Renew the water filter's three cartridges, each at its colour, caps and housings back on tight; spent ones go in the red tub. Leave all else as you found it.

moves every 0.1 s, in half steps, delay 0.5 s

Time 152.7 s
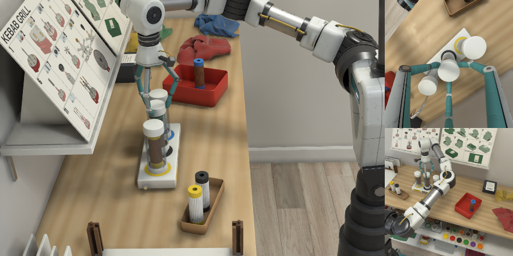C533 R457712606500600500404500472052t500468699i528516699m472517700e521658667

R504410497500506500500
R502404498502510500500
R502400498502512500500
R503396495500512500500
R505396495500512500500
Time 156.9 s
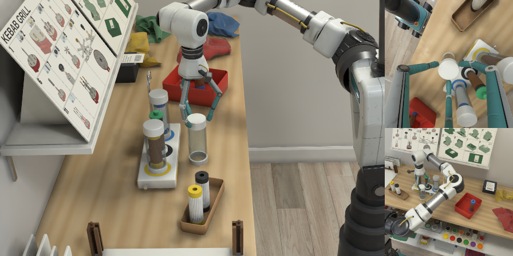C533 R486722605500600500400500500060t500463699i531518699m468518700e531653681

hold
R496482499t500505500i496497500m505497500
R484464500t500510500i491494500m510494500
R454448501t500511500i490494500m510494500
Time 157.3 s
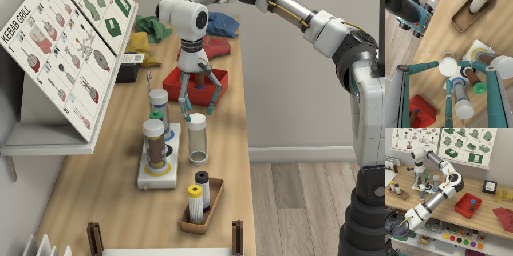C533 R486717604500600500400500500061t500463699i532519699m468518700e532650680

R424444503500498500500t500511500i490494500m510494500
R396452505t500504500i496498500m504497500
R386466506t500504500i496498500m503498500e463496439
R392498505i496498499m504498499
R410528505t500507498i491495497m510495497
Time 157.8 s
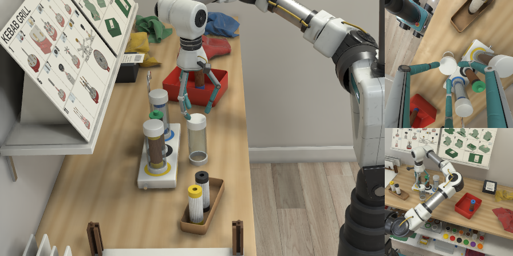C533 R485715605500600500400500500050t500468699i528516699m473515700e532650680

R442548502t500499500i500500501m501500500
R472550502t500503499i496498499m504498499
R494536501t500499502i503502502m495503502
R502522498t500500501m496502501
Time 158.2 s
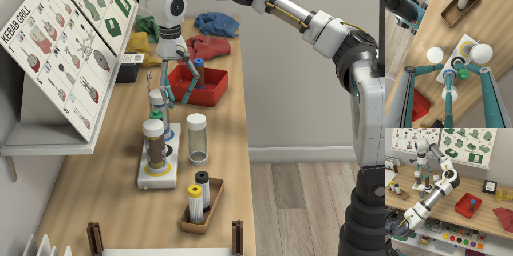C533 R470707605501600499400501499031t500478699i519511699m482510700e527648672

R504510497i503502501
hold
hold
R502500498
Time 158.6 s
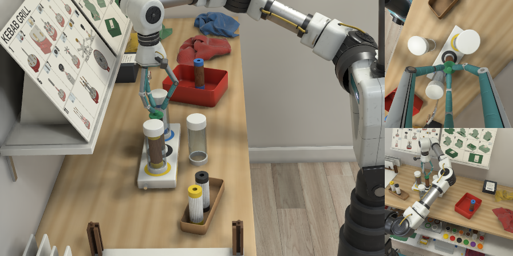C533 R458713606501600500400501499021t500481698i515508699m487508698e523652666

Ri501500500
hold
hold
Ri497498500m503498500
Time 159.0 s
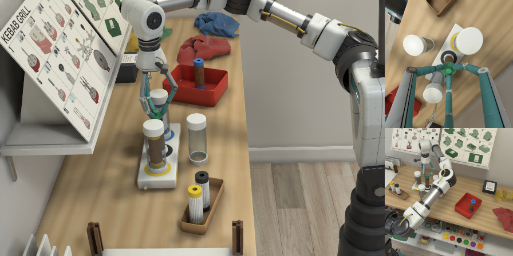C533 R457716606500600500400500499025t500481699i516510699m484510699e523653667

hold
Ri497498500m503498500
Ri497498500m503498500
Ri497498500m503498500
Rt500501500i499500500m501500500
Rt500505498i495497498m504498498
Rt500507498i493496497m507496497
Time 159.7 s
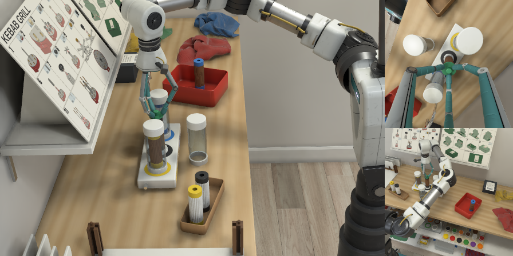C533 R457716606500600500400500499022t500481699i514508699m486508699e522653667

R502494498t500507498
R504484497t500505499i492496498m508496498
R504474497t500505499i491496497m509496497
R504468497t500506498i489495496m511495496
R503458495502502500500i488494496
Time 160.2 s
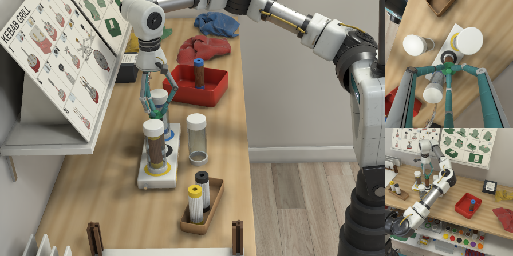C533 R457716606500600500400500499017t500481699i511507699m489507699e522653667

R505442491502510500500t500506498m511495496
R516430469500516500500
R536428438500520500500e503460465
R552442408500522500500e500460456
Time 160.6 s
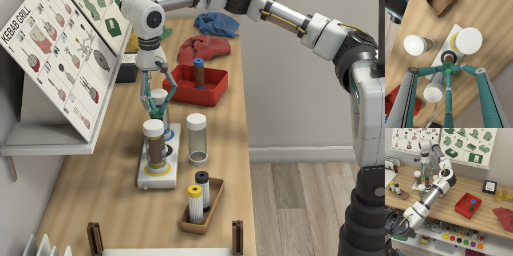C533 R457715606500600500400500499012t500486698i510505698m490505698e523652667

R563468386502522500500
R567496377500522500500
R569518375500522500500
R569528377500522500500
